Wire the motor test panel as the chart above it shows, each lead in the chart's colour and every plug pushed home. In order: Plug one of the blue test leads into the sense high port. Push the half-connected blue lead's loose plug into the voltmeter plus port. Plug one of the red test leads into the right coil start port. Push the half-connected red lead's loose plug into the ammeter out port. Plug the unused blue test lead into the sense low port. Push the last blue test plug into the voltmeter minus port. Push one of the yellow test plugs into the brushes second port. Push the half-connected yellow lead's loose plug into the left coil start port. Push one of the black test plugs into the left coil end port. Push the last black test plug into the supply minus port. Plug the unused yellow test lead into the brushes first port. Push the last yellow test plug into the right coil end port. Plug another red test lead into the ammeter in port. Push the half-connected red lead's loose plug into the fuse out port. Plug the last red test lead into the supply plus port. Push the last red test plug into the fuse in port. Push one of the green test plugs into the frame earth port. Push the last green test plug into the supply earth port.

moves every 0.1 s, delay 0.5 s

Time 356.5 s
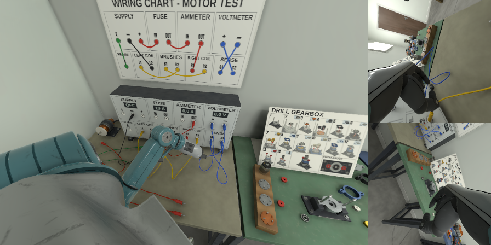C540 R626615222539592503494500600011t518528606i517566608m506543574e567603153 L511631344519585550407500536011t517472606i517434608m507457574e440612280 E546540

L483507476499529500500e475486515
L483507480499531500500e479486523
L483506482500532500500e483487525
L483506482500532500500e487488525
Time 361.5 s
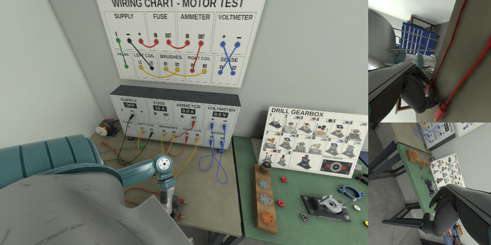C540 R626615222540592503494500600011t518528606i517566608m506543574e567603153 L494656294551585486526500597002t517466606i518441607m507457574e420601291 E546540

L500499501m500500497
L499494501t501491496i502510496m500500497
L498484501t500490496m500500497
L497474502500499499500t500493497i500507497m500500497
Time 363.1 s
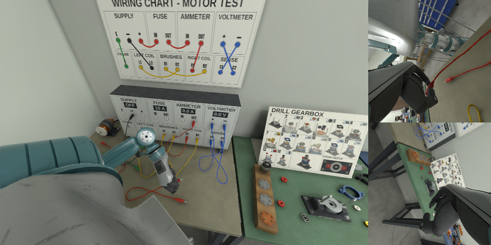C540 R626615222540592503494500600011t518528606i517566608m506543574e567603153 L494630321548586518465500594002t518466606i519443608m507455563e414597291 E546540

L503479545500468500500t500496498i500505497e515505512
L503479544500469500500t501494497i501506497e518505515
L504482542499473500500i501507496
L504486540500478500500t501492496i501508496
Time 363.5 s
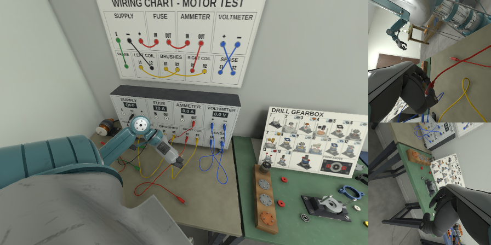C540 R626615222540592503494500600011t518528606i517566608m506543574e567603153 L494620341535586537427500568002t518466606i519443608m507455563e417598293 E546540

L504492536500486500500t501491496i502509495
L504497530500493500500t501490495
L504500522t501492496i502508495
L503501514t500495498i500505497
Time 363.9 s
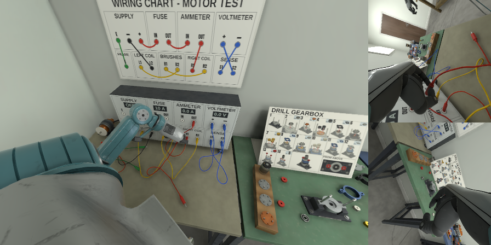C540 R626615222540592503494500600011t518528606i517566608m506543574e567603153 L495612361515587547405500531002t518466606i519443608m507455563e424600301 E546540

L501500507t500496498i500504497
hold
Li501504498
hold
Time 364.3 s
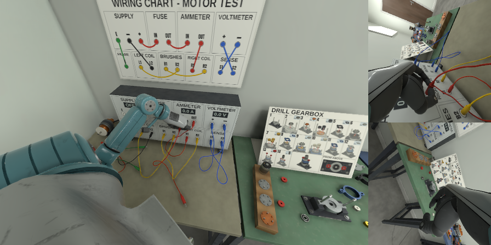C540 R626615222540592503494500600011t518528606i517566608m506543574e567603153 L496610374509587548401500517002t518466606i519443608m507455563e429598309 E546540

hold
hold
hold
L501501501499500501500
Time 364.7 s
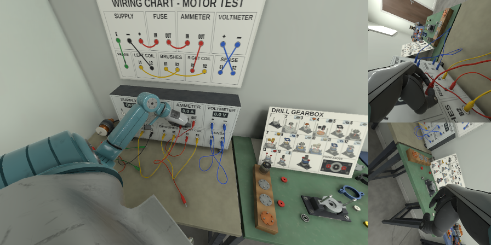C540 R626615222540592503494500600011t518528606i517566608m506543574e567603153 L497610375509587549402500517002t518466606i519442607m507455563e429597310 E546540

L501501502496501501500
L500500503494501501500
L500500504494501501500
L501500504495501501500
L501500505
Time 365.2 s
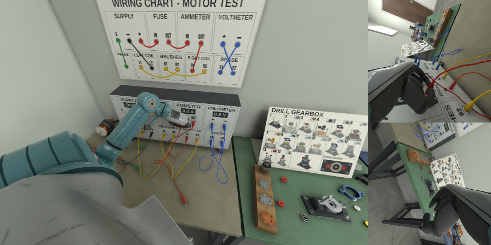C540 R626615222540592503494500600011t518528606i517566608m506543574e567603153 L497610376508587548402500517002t518466606i519442607m507455563e429597310 E546540

L501500505
L501500506
L501500506
L501500505
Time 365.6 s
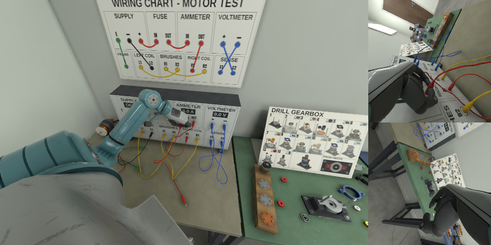C540 R626615222540592503494500600011t518528606i517566608m506543574e567603153 L497610377508591541402500519002t518466606i519442607m507455563e431595314 E546540

Li501505497
Lt500496499
Lt500495498
Lt500494498i501506497
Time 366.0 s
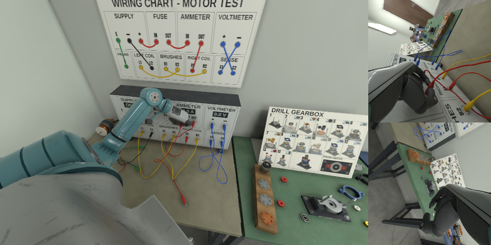C540 R626615222540592503494500600011t518528606i517566608m506543574e567603153 L497611379508591540402500519002t518466606i519443607m507455563e432594316 E546540

L500500503500501500500t501488494i502511493m500500501
L500500505500502500500t501481489i503518488
L501499507501503500500t502475483i504522483
L501499508501503500500i503522483
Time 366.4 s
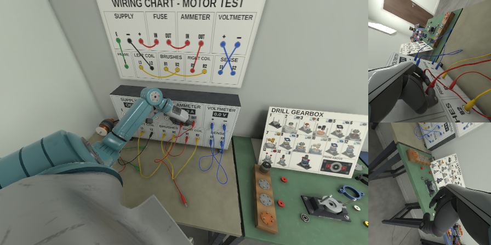C540 R626615222540592503494500600011t518528606i517566608m506543574e567603153 L497610379508591540402500519002t518466606i519443607m507455563e432594317 E546540

L501500508500503500500t502474482i504523483m500500499
L500499509500502500500
L500499510501502500500t501475483
L500499512501502500500
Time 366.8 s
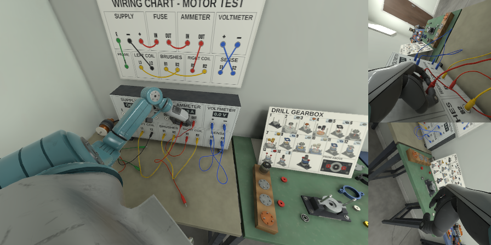C540 R626615222540592503494500600011t518528606i517566608m506543574e567603154 L498610381509591540402500522001t519466606i520443607m507455564e432593318 E546540

L501498513501503499500
L501499515501502499500
L501499515501501500500
L500499513501500500500
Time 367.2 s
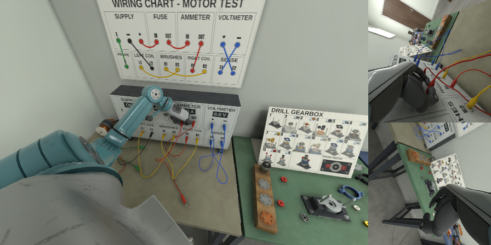C540 R626615222540592503494500600011t518528606i517566608m506543574e567603154 L498611382510591539404500526000t522464606i519443607m507455563e433592320 E546540

hold
hold
L501499507
hold
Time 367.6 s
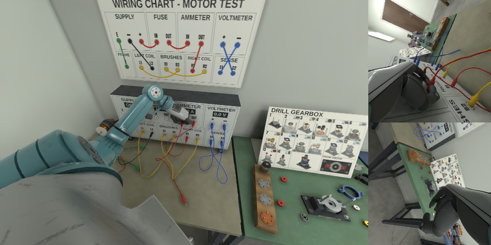C540 R626615222540592503494500600011t518528606i517566608m506543574e567603154 L498611384512591539405500530000t524462605i519442607m507455563e434591322 E546540

hold
L500501501500500500500
hold
hold
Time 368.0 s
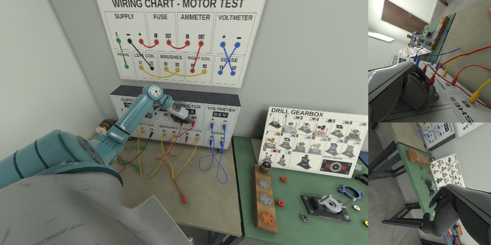C540 R626615222540592503494500600011t518528606i517566608m506543574e567603154 L498611385513591539405500531000t523462605i519442608m506455563e434591322 E546540

hold
L500500500500500500500
hold
hold
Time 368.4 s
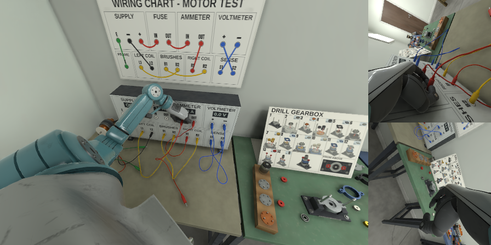C540 R626615222540592503494500600011t518528606i517566608m506543574e567603153 L498611384513591540405500532000t522462605i519442608m506455563e434591321 E546540

hold
Lt500480486i505522484
L501499503500499500500t500490494i502511494
L501498506499498500500t500501500i500501500
L501498506i500499500
L501498507t499501500i500499500
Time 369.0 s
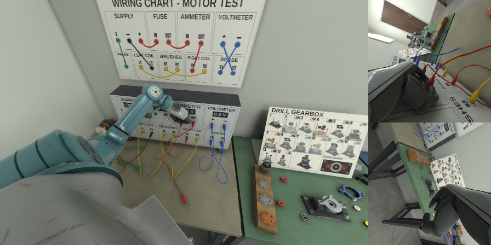C540 R626615222540592503494500600011t518528606i517566608m506543574e567603153 L498611384513591540405500532000t522462605i518442608m507455563e433591321 E546540

Lt499501500i500499499
Lt500503501i500497499
Lt497505500i499496499m500501505
Lt496506501
L501499506t494506501i500499500m500500511
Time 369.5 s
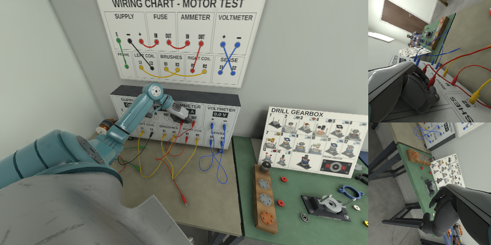C540 R626615222540592503494500600011t518528606i517566608m506543574e567603154 L498610385512591539405499531002t523465605i518440609m506455563e434590322 E546540

Lt493505501m501499510
Lt493504501m501499509
Lt493504501m500499508
Lt493503501m499498509
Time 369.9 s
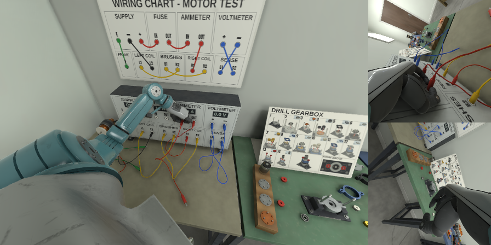C540 R626615222540592503494500600011t518528606i517566608m506543574e567603154 L498610385513591540405500531007t522468605i518436607m506457565e434590322 E546540

Lt493503500
L500501505500498500500t492503500m499497506
L500501500500496500500
L499501492499494501500t493503501
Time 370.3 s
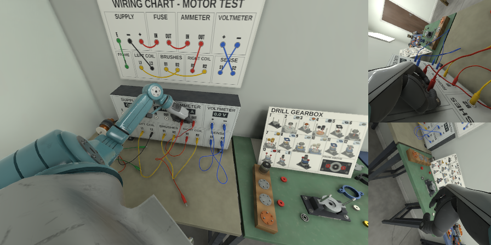C540 R626615222540592503494500600011t518528606i517566608m506543574e567603154 L498610385513591540405500530009t520470606i518436608m507457573e434591322 E546540

L498500484499492501500t495502501m500500502
L497500483499492500500t499500500m500502497
L498500488499495500500t504497500
L499501495499498500500t506497500m500502496
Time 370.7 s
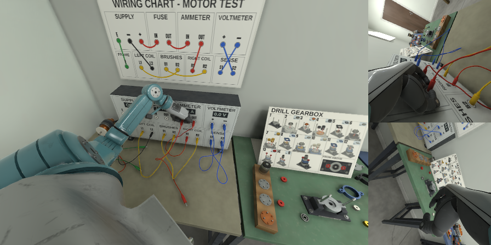C540 R626615222540592503494500600011t518528606i517566608m506543574e567603154 L498610384512590541404500527011t516471606i518436608m506455579e433592320 E546540

L500501498m500501498
Lm500500498
hold
hold
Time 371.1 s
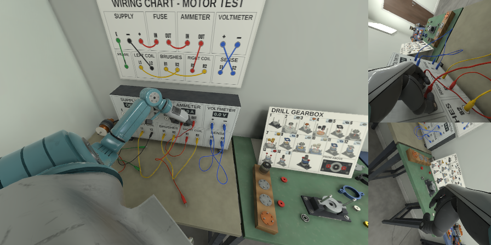C540 R626615222540592503494500600011t518528606i517566608m506543574e567603154 L497610378507591541401500517011t513472606i518436608m506456578e430594315 E546540

Lm500499499
Lt500499500i500501500
Lt500495500i500505500
L500501500
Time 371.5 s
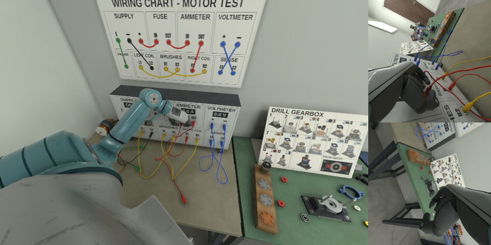C540 R626615222540592503494500600011t518528606i517566608m506543574e567603153 L497610377507591541401500516008t518470607i518436608m506457575e430595315 E546540

Li501505500
Lt500498500i501505500
Li501505500
Lt500498500i500505500
Lt500497500i499500500
Lt501495496i501506496m500500499
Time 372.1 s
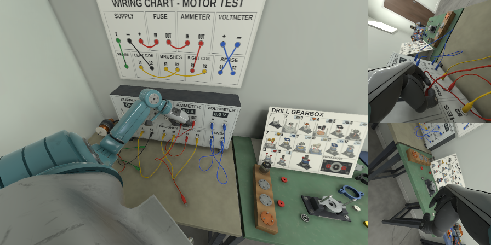C540 R626615222540592503494500600011t518528606i517566608m506543574e567603153 L497611377507591541401500517002t518466607i518441608m506456574e430595314 E546540

Lt502485490i504515490m500500497
Lt503477482i505523482
L501499501t503476483i505523482m500500497
L501498501m500500497
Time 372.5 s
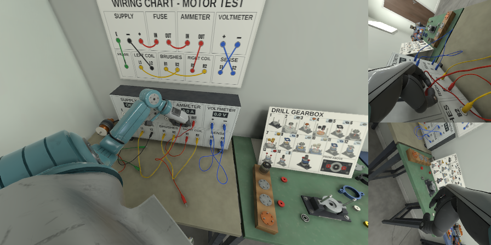C540 R626615222540592503494500600011t518528606i517566608m506543574e567603153 L497611377507591541401500517000t518464607i519445608m506456574e430595314 E546540

L501498503i505522483m500500497
L501498506500502500500i505523482m500500497
L501498508501503500500m500500497
L501498510501503500500
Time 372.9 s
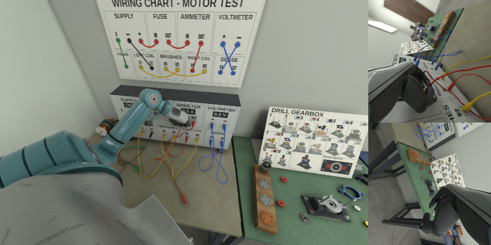C540 R626615222540592503494500600011t518528606i517566608m506543574e567603153 L497611377507591540401500517000t518462605i519447607m506456571e430595315 E546540

L501499512501502500500t503476483m500500497
L501499514501502500500
L501498515501502499500
L502498517501502499500m500499498
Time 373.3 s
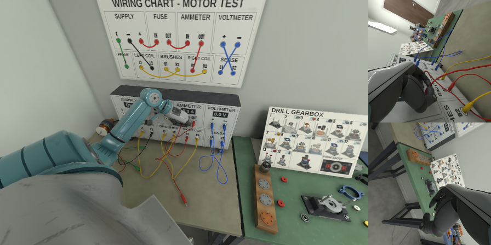C540 R626615222540592503494500600011t518528606i517566608m506543574e567603154 L497610378508591540402500519000t519462605i519448607m506456567e431594316 E546540

L502498519501502500500
L501502503500499500500
hold
L501502504
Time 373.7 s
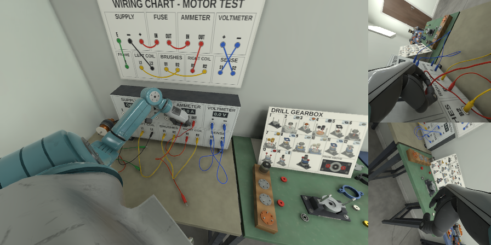C540 R626615222540592503494499600011t518528606i517566608m506543574e567603154 L497611379510591539403500524000t520461604i519447607m506456564e431593318 E546540

hold
hold
hold
L500501503t502477484
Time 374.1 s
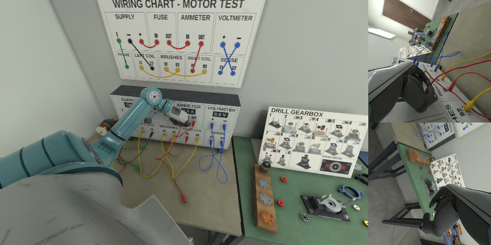C540 R626615222540592503494500600011t518528606i517566608m506543574e567603153 L497611378510591539403500524000t520461604i519447607m506455563e430593316 E546540

L500501501t501481488i504519485m500500501
L500501499t500493496i502506494m500501505
L500501498t499505502i499493499m500500508
L500501497t498509503i498489500m500499507
L500500496t499510504i497489501m500500506
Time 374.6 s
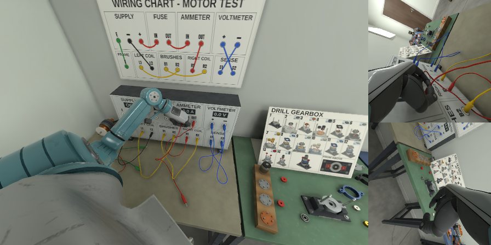C540 R626615222540592503494500600011t518528606i517566608m506543574e567603154 L497611378510591539403500524000t519461604i519447607m506455563e430593317 E546540

L500499498500499500500t499506501i498494501m500501504
L500499500499498500500t500501499i499499500
L500498502500496500500
L500497502500495500500i500501500
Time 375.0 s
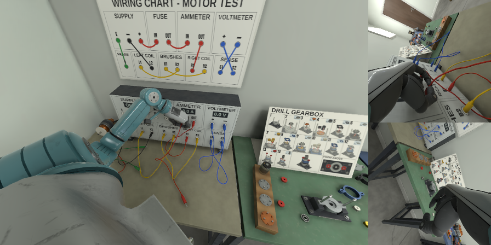C540 R626615222540592503494500600011t518528606i517566608m506543574e567603153 L497611377510591539403500524000t519464605i520443606m506456569e430593316 E546540

L500497501500496500500t500499500
L500498501500498500500
hold
hold
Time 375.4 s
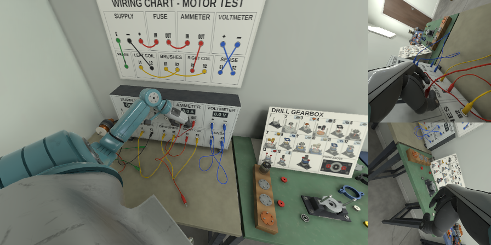C540 R626615222540592503494500600011t518528606i517566608m506543574e567603153 L497611377509592539402500522010t518471607i518435608m506456574e430594316 E546540

hold
Lt500496500i501505500
hold
Li500505500
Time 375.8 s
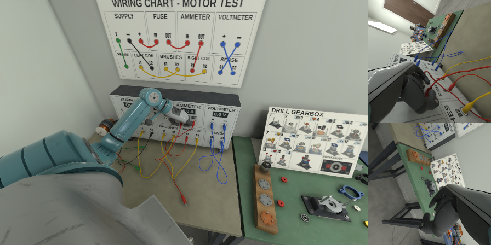C540 R626615222540592503494500600011t518528606i517566608m506543574e567603153 L497610377507592539402500517009t518470607i518436608m506456574e430594316 E546540

Lt500498500i500505500
Lt500498500i500505500
Lt500498500i501505500
Lt500497500i501505500
Lt500497500i500501500
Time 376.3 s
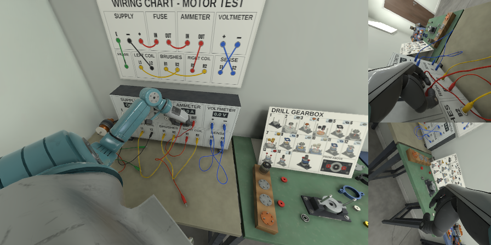C540 R626615222540592503494500600011t518528606i517566608m506543574e567603153 L497610377507592539402500517003t518466607i518441608m506456574e430594316 E546540

Lt501492494i502509494m500500499
Lt503483487i504517486m500500497
Lt504476481i505523480
Lt503474481i503523481m500500497
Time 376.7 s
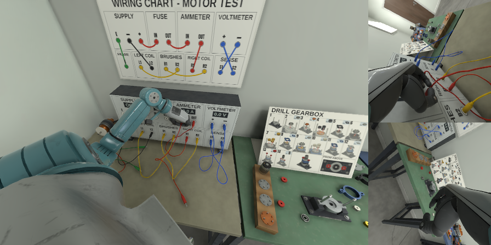C540 R626615222540592503494500600011t518528606i517566608m506543574e567603153 L497610377507592539402500517000t518464607i519446609m506456574e430594316 E546540

Lt502479486i504520485m500500497
Lt502483490i503517489m500500497
Lt502486492i503514491m500500497
Lt501488494i502512493m500500497
